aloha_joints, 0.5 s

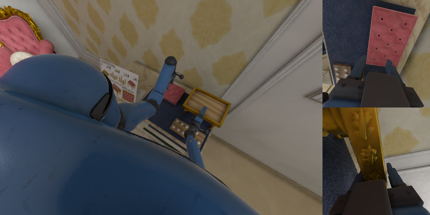R joints -37 0 75 -110 -40 24, 577 -25 158, 100 0 2, -2 0 100, 60. L joints 11 31 81 1 -110 79, 609 302 198, 2 0 -100, 100 0 2, 58. Torso joints 768. Base. Camera 97 15 879, 39 29 -87, 57 -82 -2
[0.193, 0.533, 1.408, 0.014, -1.918, 1.378, 0.62, -0.651, 0.000, 1.317, -1.924, -0.700, 0.422, 0.63, 0.768, 0.000, 0.000, 0.000]

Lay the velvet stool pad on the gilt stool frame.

[0.186, 0.527, 1.392, 0.012, -1.897, 1.385, 0.59, -0.762, -0.109, 1.450, -1.824, -0.801, 0.339, 0.63, 0.768, 0.000, 0.000, 0.000]
